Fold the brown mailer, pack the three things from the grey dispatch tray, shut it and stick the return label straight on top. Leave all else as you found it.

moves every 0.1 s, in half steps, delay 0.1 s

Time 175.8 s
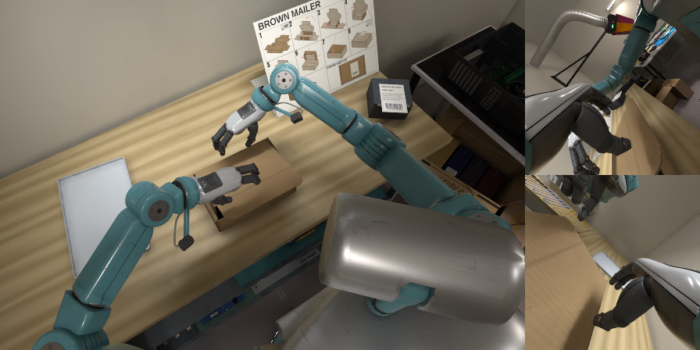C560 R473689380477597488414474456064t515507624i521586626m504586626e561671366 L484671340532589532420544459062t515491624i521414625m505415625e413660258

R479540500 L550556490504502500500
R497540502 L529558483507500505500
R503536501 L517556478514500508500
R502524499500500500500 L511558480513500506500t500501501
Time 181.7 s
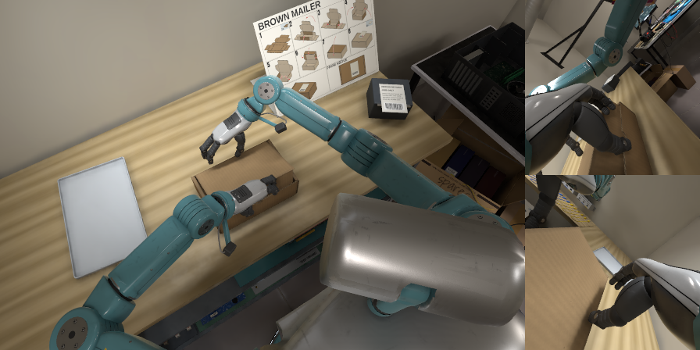C560 R466697380478597489414475455064t524507624i521586626m504586626e555671362 L492692343521595523425531442063t515492625i521414625m503413626e416663266

Rt500496501 L476446553477518520500
Rt498496500 L467480570484510516500
Rt497496500 L464512574490502510500
Rt495496499 L478542545
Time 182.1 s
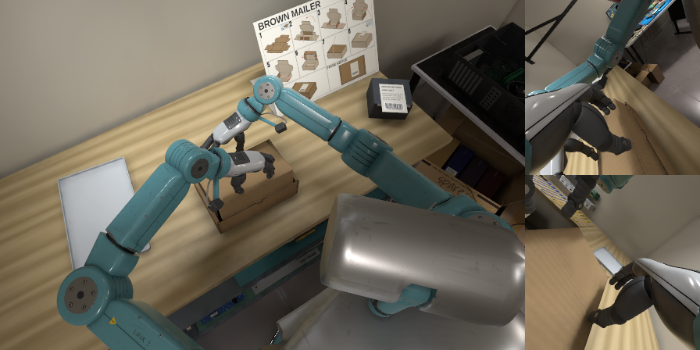C560 R466697380478597489414475455064t523507625i521586626m504586626e555671362 L487681352509599505415511449062t515492625i521414625m504414625e423651281

R501512502t493496499 L494558510499498503500
R504474502t492496499 L504558491
R509430504499504503500t493497500 L506548487e493518488
R534414510502516508500t497501500 L506540487e494514490
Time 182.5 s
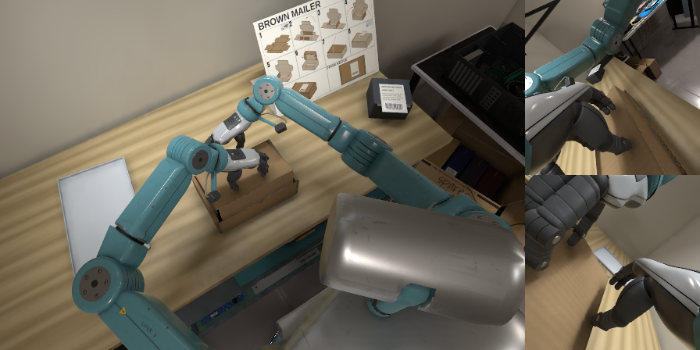C560 R466696380478597488414475455066t517505624i521586626m504586626e555671363 L484691356507600503415507448062t515492625i521414625m504414625e425655284

R562436515505530509500t500504500e594518531 L504536491e495514491
R582470522506540510500 L504534495500500500500
R587490523507542512500 L502530496
R588500521505542513500 L502524496t501500499
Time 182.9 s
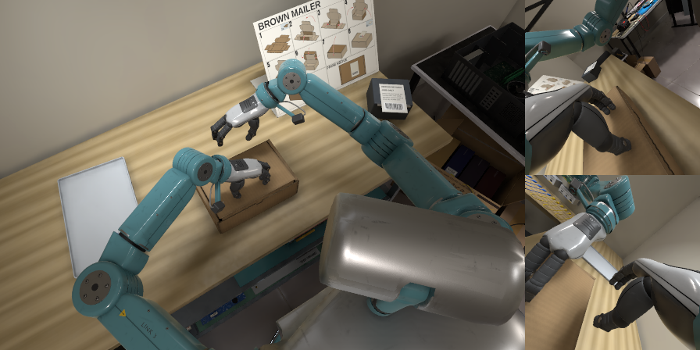C560 R477682383471596497408472472064t514507624i521586626m504586626e571673368 L485698355506600503415507448063t514492625i521414625m504414625e424658282

R588502521506542510500 L501520497
R588502521506542510500 L500512500
R586502522506542510500 L500504500t502500500
R586502522507542512500 L500488500
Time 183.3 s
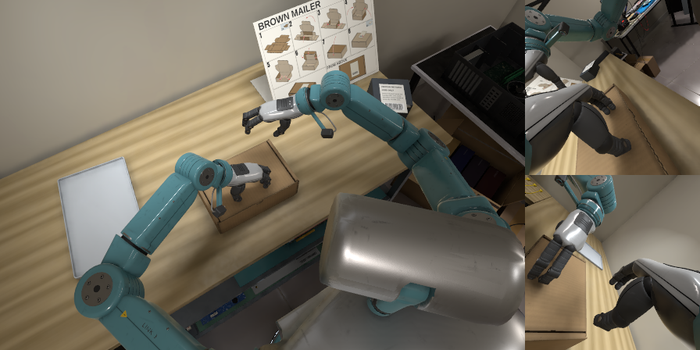C560 R496682389464593512407464499063t515508624i521586626m504586626e595680367 L486702354506600503415507448063t514492624i521414625m504414625e424660281

R586504522507542512500 L500464500
R586502522506542510500 L492434502502500499500t500500501
R586502522508544509500 L481418507
R585502523508544509500 L452434516503500498500
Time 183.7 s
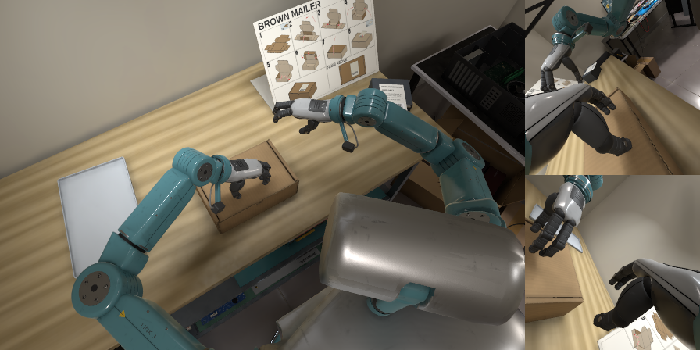C560 R514682394463588528414456526063t515508624i521586626m504586626e615683361 L485694354506600504415507448063t516492624i521414625m504414625e424657282

R585504523506542510500 L425460525507500496500e489484485
R583504524506542510500 L406480529508498498500
R585502523508544509500 L404486530508498498500
R586502524508544509500 L404490530508498498500
